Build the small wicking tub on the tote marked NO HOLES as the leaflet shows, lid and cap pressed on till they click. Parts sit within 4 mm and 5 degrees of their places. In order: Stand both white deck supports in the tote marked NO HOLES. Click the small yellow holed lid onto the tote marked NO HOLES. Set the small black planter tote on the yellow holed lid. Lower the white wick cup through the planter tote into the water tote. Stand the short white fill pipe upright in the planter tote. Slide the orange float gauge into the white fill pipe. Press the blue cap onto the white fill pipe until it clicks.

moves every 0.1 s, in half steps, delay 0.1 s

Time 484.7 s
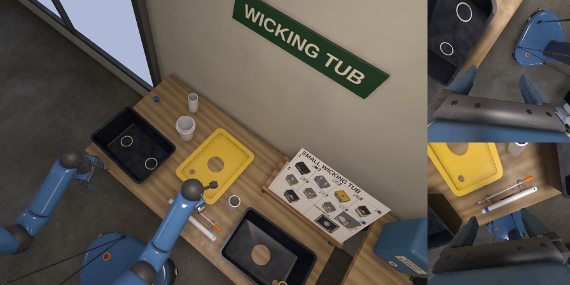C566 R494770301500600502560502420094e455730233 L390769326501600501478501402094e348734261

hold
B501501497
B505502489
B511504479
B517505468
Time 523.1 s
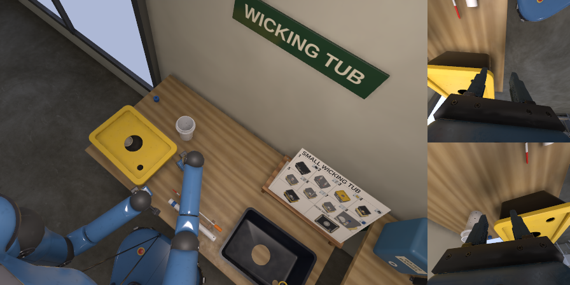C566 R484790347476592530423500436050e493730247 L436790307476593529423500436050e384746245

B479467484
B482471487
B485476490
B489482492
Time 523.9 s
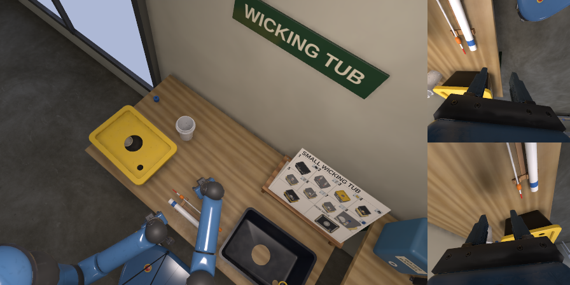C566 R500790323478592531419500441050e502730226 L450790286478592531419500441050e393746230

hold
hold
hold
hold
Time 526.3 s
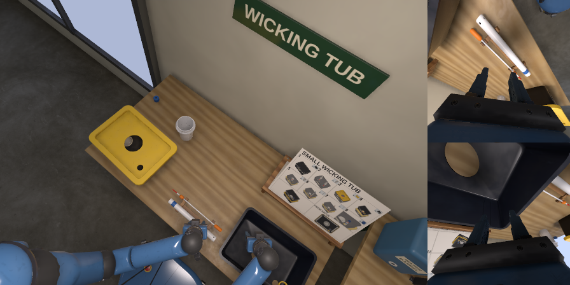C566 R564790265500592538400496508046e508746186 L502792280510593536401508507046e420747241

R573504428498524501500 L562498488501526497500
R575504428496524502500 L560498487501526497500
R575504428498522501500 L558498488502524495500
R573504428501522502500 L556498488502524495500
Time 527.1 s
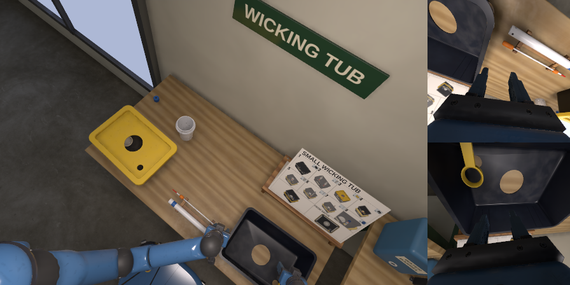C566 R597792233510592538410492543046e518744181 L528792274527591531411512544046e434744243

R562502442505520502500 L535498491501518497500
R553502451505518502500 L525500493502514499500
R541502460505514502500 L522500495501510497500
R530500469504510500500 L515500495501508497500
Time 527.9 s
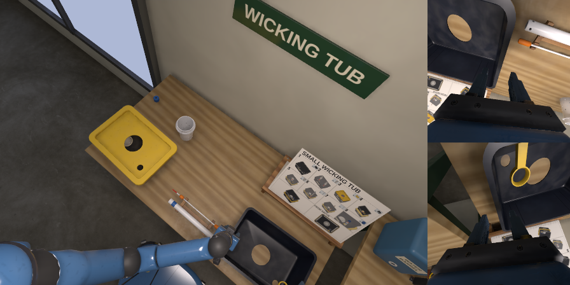C566 R613793217515590541420487558046e526742178 L538792272534590527420513558046e439743243

R500500500
R500502500 L501502502
R503516507 L506516504
R505530515 L511530510
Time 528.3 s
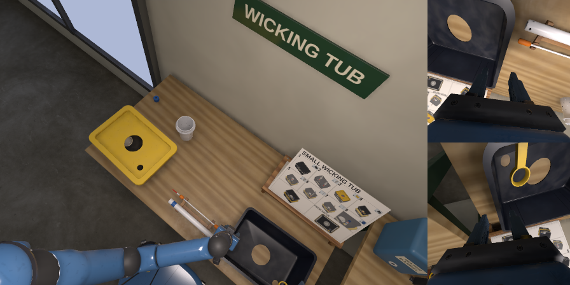C566 R613793217515590541420487558046e526742178 L538793272534590527420513558046e439743244

R506540519 L517540514
R507546521 L520546515
R506540519 L515540513
R504528514 L510528509
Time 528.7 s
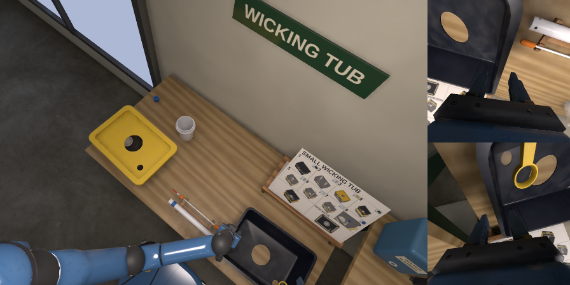C566 R615804222515590541420487558046e529741180 L542803276534590527420513558046e444741245

R502514505 L504514505
hold
L499498498
R498498501500500500460 L499500498500500500460
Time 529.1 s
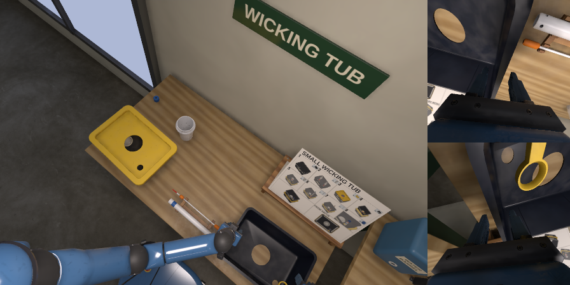C566 R616805223515590541420487558046e530740181 L542805276534590527420513558046e445740245

R500500500500500500460 L500500500500500500460
R500500500500500500460 L500500500500500500460
hold
R500498500500500500463 L500498500500500500469
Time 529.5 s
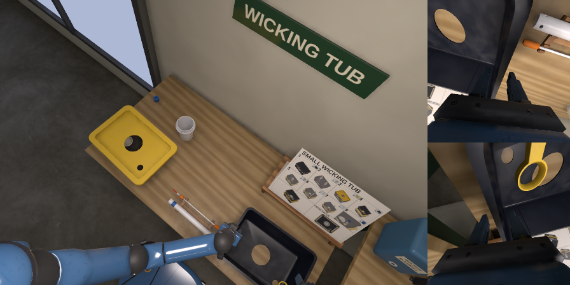C566 R616805223515590541420487558030e530740181 L542805276534590527420513558024e445740245

hold
hold
hold
hold
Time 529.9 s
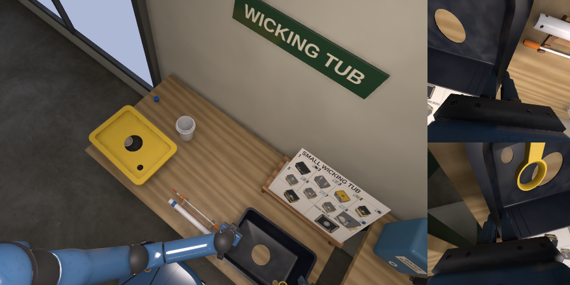C566 R616805223515590541420487558016e530740181 L542805276534590527420513558013e445740245

hold
hold
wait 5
R487482506 L490486507
R474464511500502500500 L476468515500500500500
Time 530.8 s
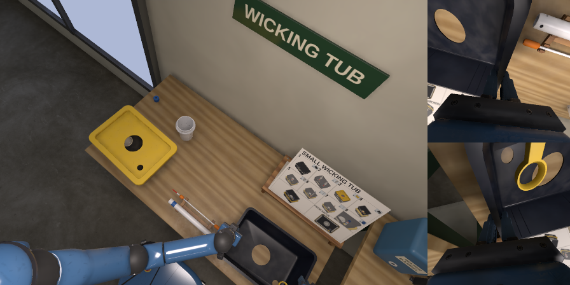C566 R614803224515590541420487558016e528741181 L541803277534590527420513559013e444741246

R455450522 L459452527
R439440531501502502500 L444442538500502500500
R429436538501504502500 L438438547
R427438538501504502500 L436438552502502499500
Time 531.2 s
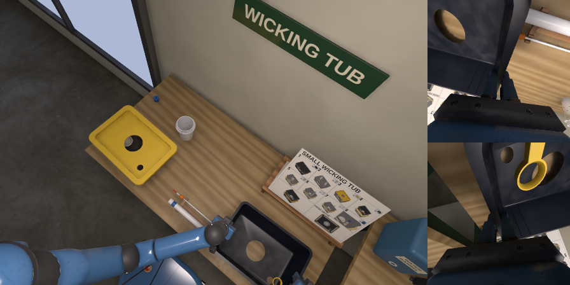C566 R601790231517590540422487561016e518744180 L529791286535590525421514560013e434744246

R426442539501506502500 L439442555502506499500
R423446538503508501500 L441444561503508501500
R421450539503510501500 L445448568503510501500
R418452538501512502500 L448452571502512499500
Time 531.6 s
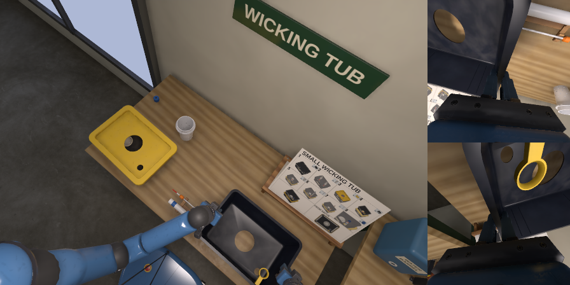C566 R584779239520590539427487567016e506747179 L516779300537590523427513567013e427746248

R416454537501514502500 L452454574500514500500
R416456537501516502500 L455454577500516500500
R415458535501518502500 L460456579502518499500
R416460533501518502500 L466458576502518499500
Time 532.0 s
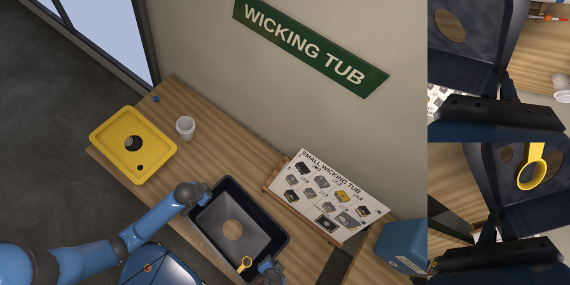C566 R565769247525590536437487576016e498748176 L507770316540590517437513576013e427745254

R421466528501516502500 L468464566503516501500
R432472525501514502500 L472470556503514501500
R451478522501510502500 L477478543502510499500
R468484516 L482484528
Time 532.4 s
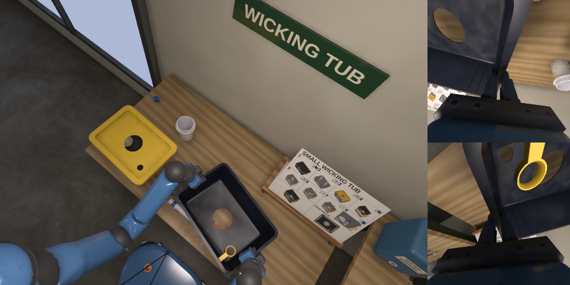C566 R553764252528590533444487582016e495748174 L501764327541590514444513582013e429742262

R484492509 L490490513500500500500
R496496500502500499500
R499498498
hold
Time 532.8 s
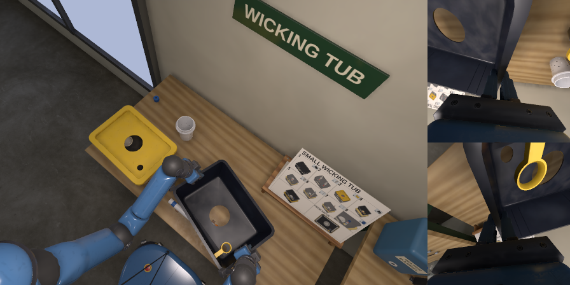C566 R551763253529590533445487583016e495748174 L500763328542590513445513582013e429742263

hold
hold
hold
B501501501
B504507507
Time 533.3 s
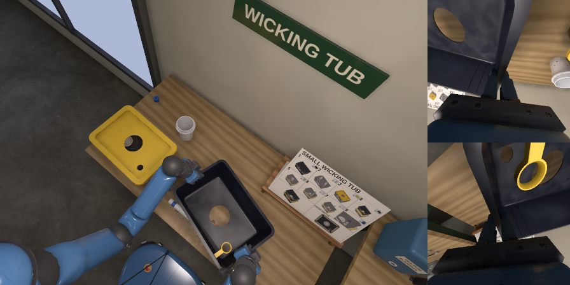C566 R551763254529590533445487582016e495748174 L500763328542590514445513582013e429742264

B510516517
L496500506500500500500 B517526527
L494504511 B523535536
B527543544
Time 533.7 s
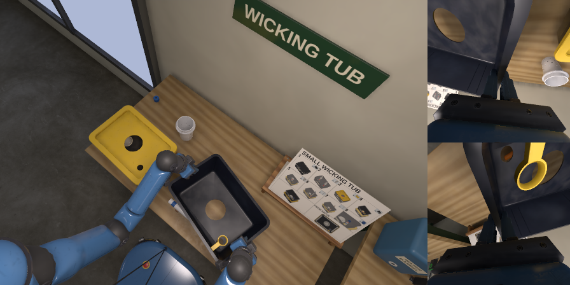C566 R544763268526590536440486579016e492748190 L489763340540590517440512579013e420742274

B529548550
B530550553
B531551554
B530550553
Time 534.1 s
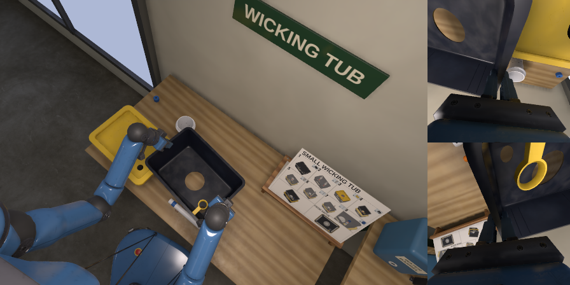C566 R520764309521590539428487569016e481748223 L455764371538590522428513568013e396742294

L498496496 B528547550
B526543545
B523537539
B518528530
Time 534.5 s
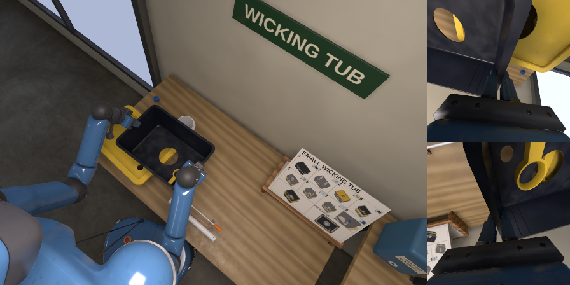C566 R492764341515590541419487557016e468748250 L418764393534590527419513557013e373742308

B512518520
B506508510
hold
R508498492
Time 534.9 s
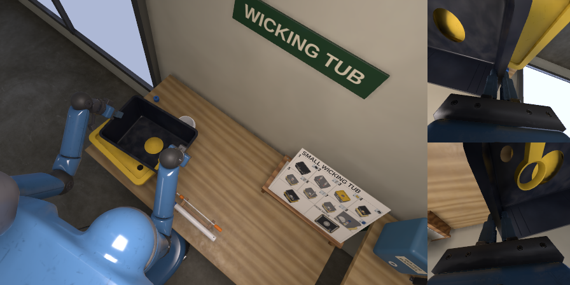C566 R481763352513590542416487553016e464748257 L405764400533590529416513552013e367742311

hold
hold
hold
hold
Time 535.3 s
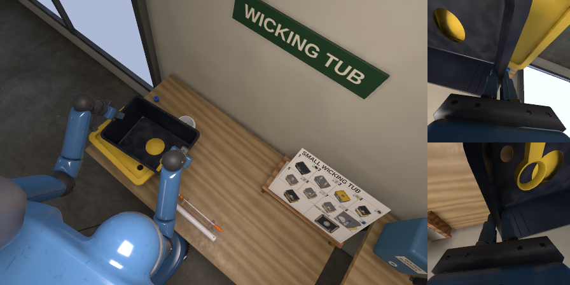C566 R482764351512590542416487553016e464748256 L406763399532590529416513553013e367742311

hold
hold
hold
L501498497
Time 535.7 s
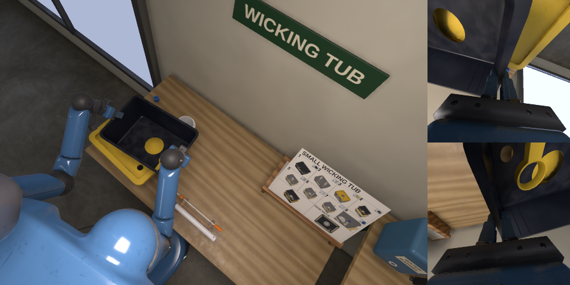C566 R482764351513590542416487553016e464748256 L405764399532590529416513553013e367742311

hold
L498500501
hold
hold
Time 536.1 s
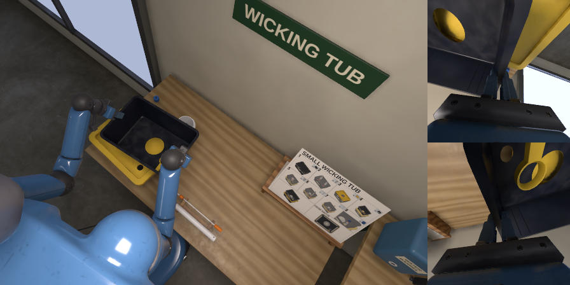C566 R482764351513590542416487553016e464748256 L405764399532590529416513553013e367742311

hold
hold
R483498501500502500500 L485496506500502500500
R462496503500504500500 L469496514500504500500
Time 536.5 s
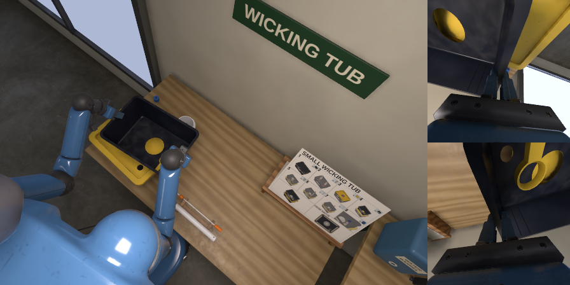C566 R482764351513590542416487553016e464748256 L405764399532590529416513553012e367742311

R441498504500506500500 L452498521500506500500
R425500503501506502500 L441500524500508500500
R415500500501508502500 L435500526500510500500
R414502498501510502500 L436500528502510499500
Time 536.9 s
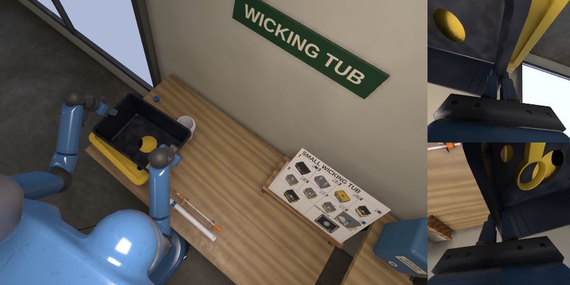C566 R465764352516590541420487559016e463748257 L392764405534590527420513558012e363741316

R423504499501510502500 L446502526502510499500
R437504497501510502500 L458502523501510502500
R453504497501506502500 L470502517501508502500
R469502498501504502500 L478502510500506500500
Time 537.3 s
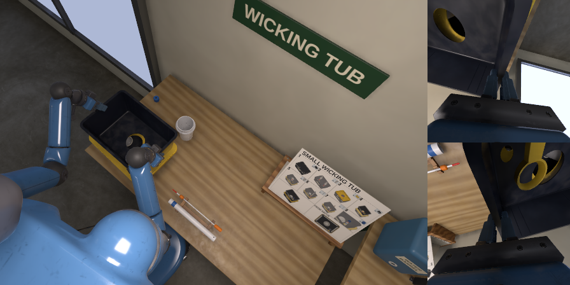C566 R452765352519589540425487564016e462748260 L383764410536590525424513564012e360738321

R484500498
L498498501
hold
hold
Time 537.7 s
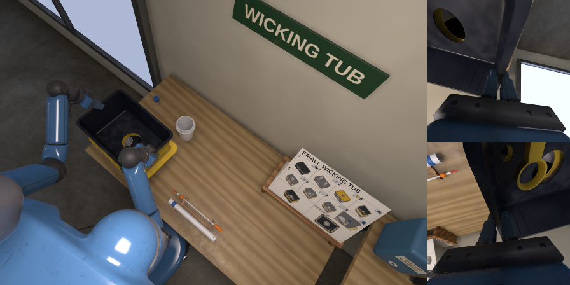C566 R449765352519590540425487565016e461748260 L381765411536590524425513565012e359738321

hold
hold
L499496498
hold
hold
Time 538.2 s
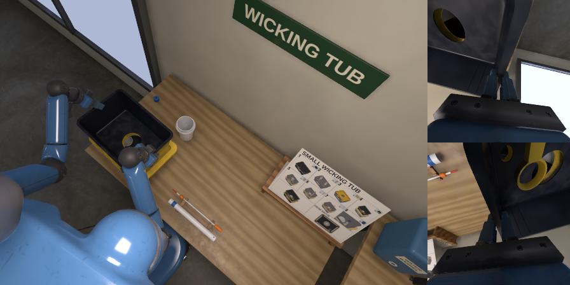C566 R449765352519590540425486565016e461748260 L381765411536590524425513565012e359738321

L499498498
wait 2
R499510498502500499500 L500508500502500499500
R501520497 L502516499504502498500
R501522497502500499500 L501520497
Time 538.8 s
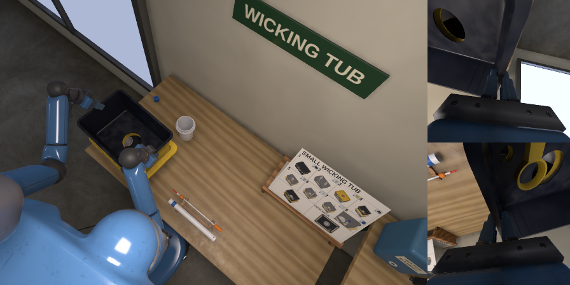C566 R449768352519589541425486565016e462748258 L381767411537590525425512565012e359739320

R501522497 L501520497502500499500
R499520498 L499520498
R499516498 L499516498
R500508500 L500508500
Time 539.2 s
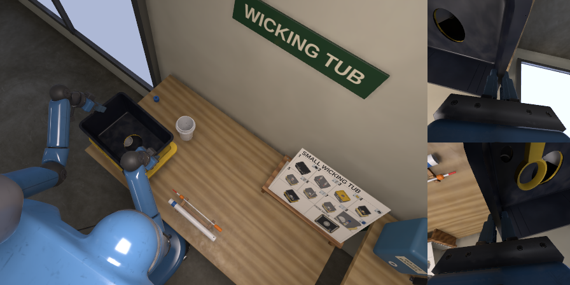C566 R449772352519589542425486565016e463748256 L381771411537589526425512565012e359739318

hold
hold
R500504500500502500524 L500502500500500500528
hold
hold
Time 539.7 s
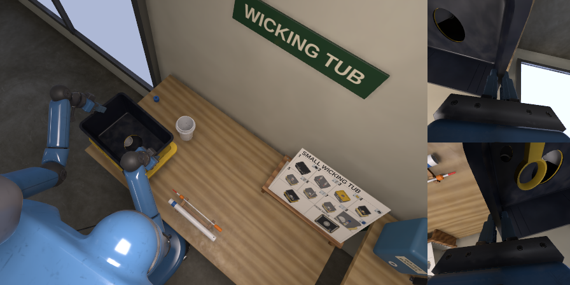C566 R449773351520589542426486565029e462748256 L381772411537589525425512565025e359739319

R500502500
L500498500
hold
hold
hold
